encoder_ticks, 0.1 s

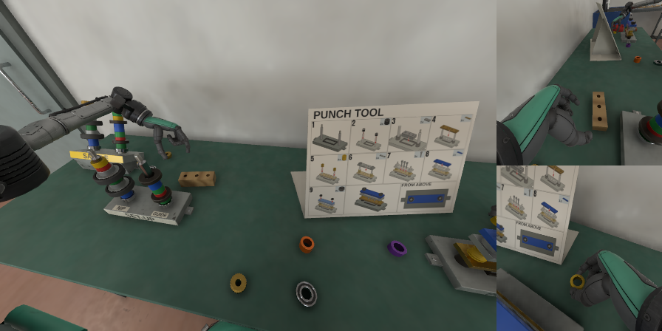R joints 72 72 -71 43 137 -73 -45, 509 -546 39, -10 49 -87, 97 22 1, 14, tips 15 27 124, 16 68 125, 7 44 68, -10 40 61, -21 40 55. L joints 98 55 -96 46 141 -90 -54, 540 376 103, -40 -31 -86, -61 80 0, 40, tips 15 -9 125, 15 -84 125, 6 -43 74, -10 -40 66, -22 -40 58. Torso joints 210. Base. Head 13 33. Camera 159 20 445, 71 19 -67, 23 -97 -4
2869,2866,1244,2538,3608,1219,1534,14,15,27,124,16,68,125,7,44,68,-10,40,61,-21,40,55,3158,2674,957,2567,3649,1021,1428,40,15,-9,125,15,-84,125,6,-43,74,-10,-40,66,-22,-40,58,210,0,0,2048,2199,2425

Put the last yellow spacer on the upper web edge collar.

2877,2869,1247,2542,3600,1213,1545,0,16,34,123,16,61,124,7,44,65,-10,40,59,-20,41,53,3155,2687,960,2584,3648,1045,1445,40,15,-9,125,15,-84,125,6,-43,74,-10,-40,65,-21,-40,59,210,0,0,2048,2198,2425
